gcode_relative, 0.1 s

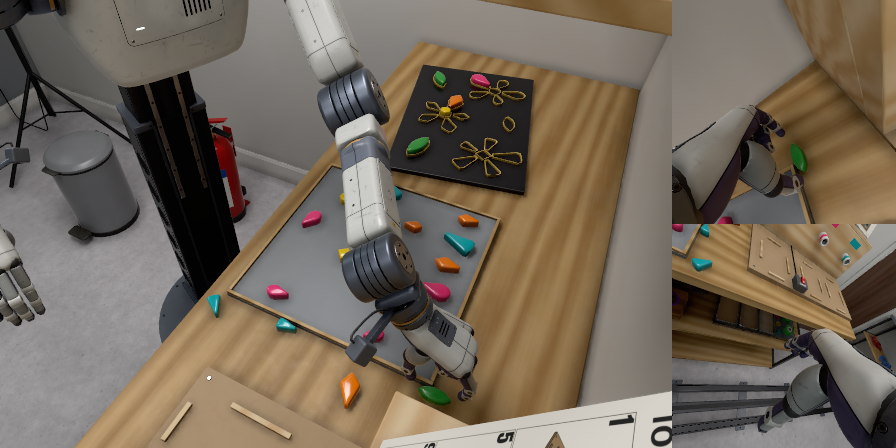R 190 -370 85, 0 0 -100, 100 0 0, 96, tips 15 -12 123, 21 106 124, 4 106 125, -13 107 122, -28 104 102. L 697 53 47, 0 0 -100, -88 -47 0, 41, tips 15 -9 124, 15 -85 125, 6 -44 74, -10 -40 66, -21 -39 60. Base. Camera 876 -247 724, -56 40 -73, 60 80 -2

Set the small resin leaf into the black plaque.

T2 G91 G1 X0.1 Y-0.3 Z-9.7 A0.0 B0.0 C0.5 S40.7
